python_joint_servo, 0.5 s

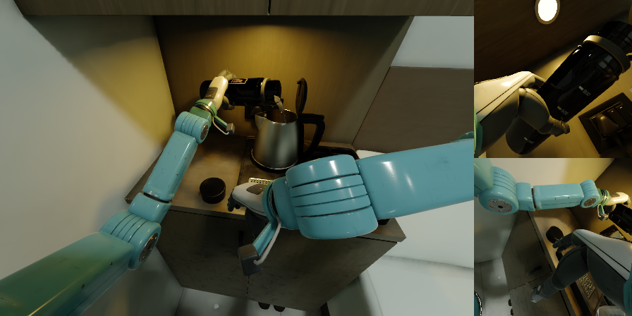R joints 104 22 -88 133 -119 78 -100, 355 26 95, -5 4 -100, 81 59 -2, 96, tips 15 -11 123, 21 104 125, 4 104 126. L joints 54 5 -16 81 3 -21 22, 755 121 221, 87 -29 -40, -42 -3 -91, 70, tips 13 -4 124, 21 -89 125, 5 -90 125. Torso joints 279. Camera 164 14 430, 77 12 -63, 16 -99 0
right.servo_j([1.813, 0.381, -1.540, 2.321, -2.070, 1.361, -1.741])
right.gripper.move(0.096)
right.move_thumb(0.015, -0.011, 0.123)
right.move_index(0.021, 0.104, 0.125)
right.move_middle(0.004, 0.104, 0.126)
left.servo_j([0.941, 0.087, -0.284, 1.419, 0.046, -0.365, 0.379])
left.gripper.move(0.070)
left.move_thumb(0.013, -0.004, 0.124)
left.move_index(0.021, -0.089, 0.125)
left.move_middle(0.005, -0.090, 0.125)
torso.move(0.279)

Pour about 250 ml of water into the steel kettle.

right.servo_j([1.813, 0.380, -1.540, 2.324, -2.071, 1.363, -1.738])
left.servo_j([0.945, 0.089, -0.288, 1.427, 0.046, -0.378, 0.377])
left.gripper.move(0.055)
left.move_thumb(0.018, -0.051, 0.114)
left.move_index(0.021, -0.064, 0.124)
left.move_middle(0.005, -0.073, 0.123)
